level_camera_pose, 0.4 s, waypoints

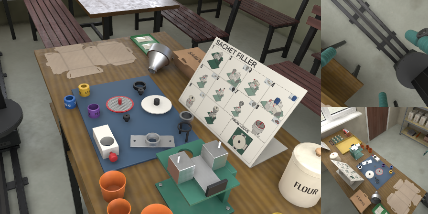R -767 495 1005, -5 99 -13, -91 -10 -41, 128. Base. Camera 710, 4 60 80, 100 -7 0
R308624501495599487409490459128 B500500500

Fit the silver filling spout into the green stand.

B543498538
